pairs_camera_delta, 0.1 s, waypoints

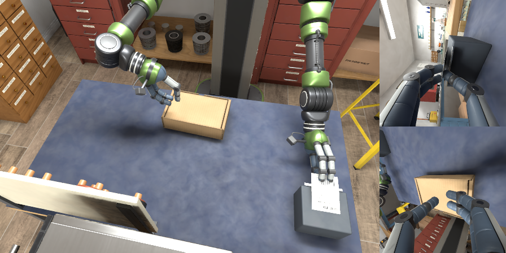R -56 -90 812, 51 58 63, -82 11 57, 14, tips 0 -16 145, 12 15 146, -12 15 146. L 375 141 704, -6 83 -56, 4 56 83, 0, tips 0 7 146, 12 -6 147, -12 -7 146. Base. Camera 764, -4 -56 -83

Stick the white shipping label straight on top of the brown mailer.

R: position x=+0 y=+0 z=+0 rotation rx=-0.5 ry=+0.0 rz=+0.0 grip=+1 thumb thumb_x=+0 thumb_y=+0 thumb_z=+0 index index_x=+0 index_y=+0 index_z=+0 middle middle_x=+0 middle_y=+0 middle_z=+0 | L: position x=-6 y=-24 z=-15 rotation rx=+0.3 ry=+0.1 rz=+0.2 grip=+1 thumb thumb_x=+0 thumb_y=-9 thumb_z=-5 index index_x=+0 index_y=+5 index_z=-3 middle middle_x=+0 middle_y=+6 middle_z=-2 | base forward=+0 left=+0 turn_left=+0.0
